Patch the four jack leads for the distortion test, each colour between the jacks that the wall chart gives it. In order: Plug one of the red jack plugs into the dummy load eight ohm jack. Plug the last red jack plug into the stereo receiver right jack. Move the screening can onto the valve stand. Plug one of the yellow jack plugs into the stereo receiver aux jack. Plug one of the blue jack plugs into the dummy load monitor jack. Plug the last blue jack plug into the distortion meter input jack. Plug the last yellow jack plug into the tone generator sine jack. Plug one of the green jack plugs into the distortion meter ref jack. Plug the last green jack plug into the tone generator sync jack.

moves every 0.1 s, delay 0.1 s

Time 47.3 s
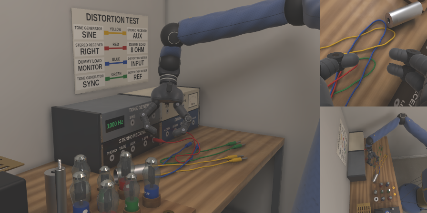C511 R504577514490585448401494509050t500463660i515536662m485536661e615470533

R494505471484530508500
R494505471485530510500e571553497
R494505471486530511500e570550491
R494504470487530513500e568546487
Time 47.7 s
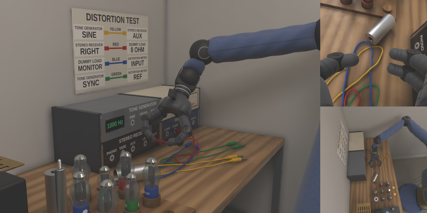C511 R500579502457570443415491552050t500463660i515536662m485536661e641492534

R494504470489529514500e562539484
R494504470490529515500e553536483
R494503473492525514500e540530485
R496502478494521512500
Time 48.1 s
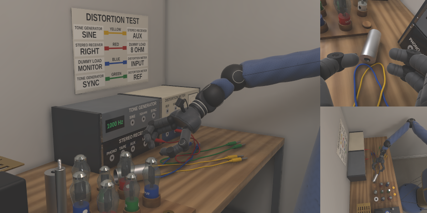C511 R497581490425553459446487583050t500463660i515536662m485536661e665508529

R497502484496515510500
R498502489498510507500e513520492
R499500494499505504500
hold
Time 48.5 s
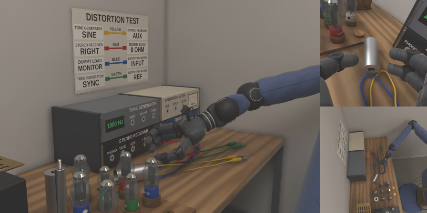C511 R495581485413542473464486592050t500463660i515536662m485536661e673517525

R500499499
R500499499500501500500
hold
hold
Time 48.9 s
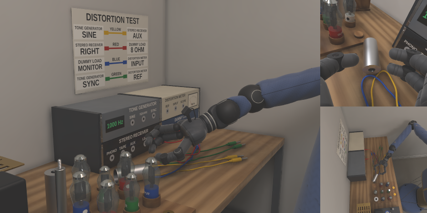C511 R495581485413541474466486593050t500463660i515536662m485536661e674518524

R497504498500498500500
R494510498500497501500
R491516498500497501500
R490520498500496502500
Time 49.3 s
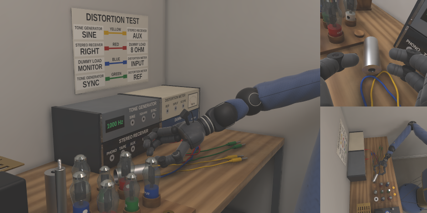C511 R493584485413540472463486592050t500463660i515536662m485536661e672519525

R490520498499496502500
R490517497499496501500
R491513496e488507502
R492510496e490505502
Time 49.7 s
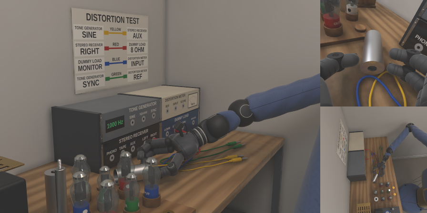C511 R490592484414538466459486590050t500463660i515536662m485536661e666525525

R493508496e492505501
R494506497e494504501
hold
R499500498
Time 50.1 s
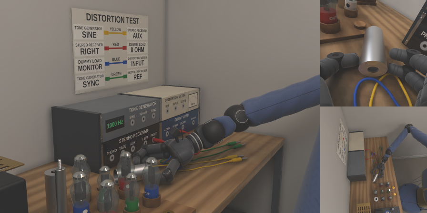C511 R486597483414539466458486590050t500463660i515536662m485536661e662527526

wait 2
R500499498t500504499i500496499m500495499
Rt500505499i500495499
Rm500495499
Ri500497499
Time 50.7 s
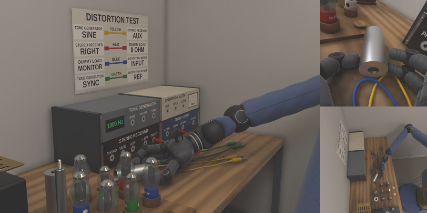C511 R486597483414539466458486590047t500465659i515534661m485534661e661527526

Rt500506499i500494499m500494499
Rt500506500
Rt500501500i500500499m500494500
Rt500502499i500497499m500498499
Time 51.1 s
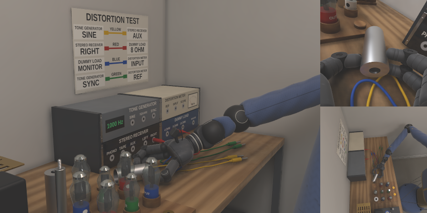C511 R486597483414539466458486590038t500469659i515530661m485530660e661527526

Rt500507496i500493497m500494497
Rt500512494i500489496m500490496
R500498499t500512495i500489496m500490496
R501494499m500490496
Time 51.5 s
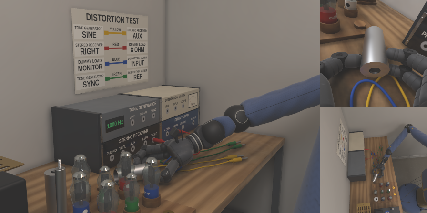C511 R486597483414539466458486590037t500470658i515530660m485530660e661527526

R501490500
R501486500t500508497i500491497m500493497
R501485500i500492497m500493498
R501485500
